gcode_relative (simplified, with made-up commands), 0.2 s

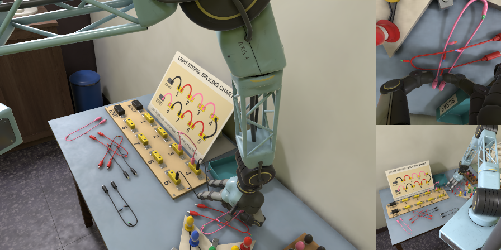R 544 -480 7, 18 3 -98, 11 99 6, 18, tips 0 -22 158, 30 125 156, 0 20 160, -30 125 157. Base. Camera -15 -559 751, 70 36 -61, 52 -85 9

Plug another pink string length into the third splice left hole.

G91 G1 X0.3 Y-0.6 Z-1.1 A0.0 B0.0 C0.0 S18.2
